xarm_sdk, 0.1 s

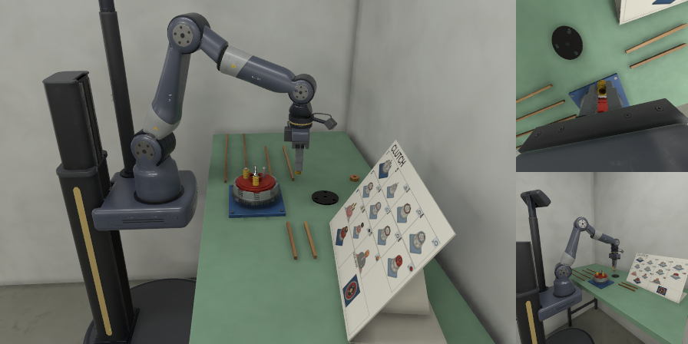R 498 -130 151, -1 0 -100, -13 -99 0, 18. Base. Camera 323 -1191 653, 5 90 -44, 100 -5 0
arm.set_servo_cartesian([498.3, -130.0, 150.7, 179.8, 0.3, -7.3])
arm.set_gripper_position(137)
base.move(0.0, 0.0, 0.0)

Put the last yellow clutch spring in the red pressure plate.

arm.set_servo_cartesian([476.2, -112.5, 170.2, 180.2, 0.7, -4.8])
arm.set_gripper_position(0)
base.move(0.0, -0.1, 0.0)
